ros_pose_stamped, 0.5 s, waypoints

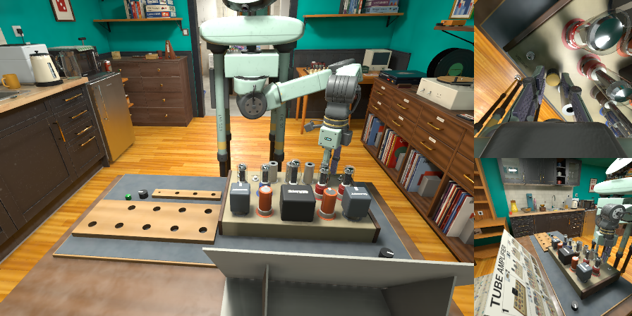R 543 228 110, 0 0 -100, 82 -58 0, 31. Base. Camera 1203 -13 514, -88 -4 -48, -4 100 -2
pose: {position: {x: 0.5430, y: 0.2277, z: 0.1097}, orientation: {x: -0.888, y: -0.460, z: 0.000, w: 0.002}}
gripper: {position: 0.0307}
base: {forward: 0.0000, left: 0.0000, turn_left: 0.000}

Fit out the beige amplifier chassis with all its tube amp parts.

pose: {position: {x: 0.5430, y: 0.2274, z: 0.1096}, orientation: {x: -0.528, y: -0.849, z: 0.001, w: 0.002}}
base: {forward: -0.0002, left: 0.0001, turn_left: 0.000}
